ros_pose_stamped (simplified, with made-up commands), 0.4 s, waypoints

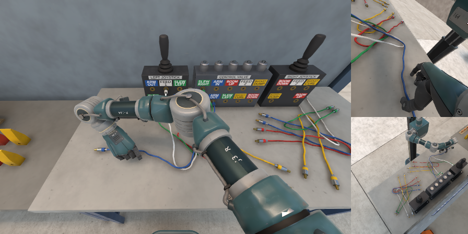R 411 168 20, 14 -10 -99, -73 -68 -4, 43, tips 15 7 119, 15 87 120, 6 44 74, -10 40 66, -21 39 60. Base. Head 0 47. Camera 134 0 520, 68 0 -73, 0 -100 0
pose: {position: {x: 0.4106, y: 0.1679, z: 0.0195}, orientation: {x: 0.912, y: -0.401, z: 0.084, w: 0.015}}
gripper: {position: 0.0433}
thumb: {thumb_x: 0.0150, thumb_y: 0.0070, thumb_z: 0.1190}
index: {index_x: 0.0148, index_y: 0.0865, index_z: 0.1203}
middle: {middle_x: 0.0064, middle_y: 0.0440, middle_z: 0.0740}
ring: {ring_x: -0.0099, ring_y: 0.0402, ring_z: 0.0657}
little: {little_x: -0.0211, little_y: 0.0388, little_z: 0.0597}
base: {forward: 0.0000, left: 0.0000, turn_left: 0.000}
head: {pan: -0.001, tilt: 0.821}

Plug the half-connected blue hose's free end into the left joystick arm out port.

pose: {position: {x: 0.3914, y: 0.1818, z: 0.0622}, orientation: {x: 0.948, y: -0.293, z: 0.125, w: -0.008}}
gripper: {position: 0.0436}
thumb: {thumb_x: 0.0149, thumb_y: 0.0069, thumb_z: 0.1190}
index: {index_x: 0.0147, index_y: 0.0869, index_z: 0.1202}
middle: {middle_x: 0.0063, middle_y: 0.0440, middle_z: 0.0739}
ring: {ring_x: -0.0100, ring_y: 0.0402, ring_z: 0.0657}
little: {little_x: -0.0216, little_y: 0.0387, little_z: 0.0597}
base: {forward: -0.0001, left: 0.0000, turn_left: 0.000}
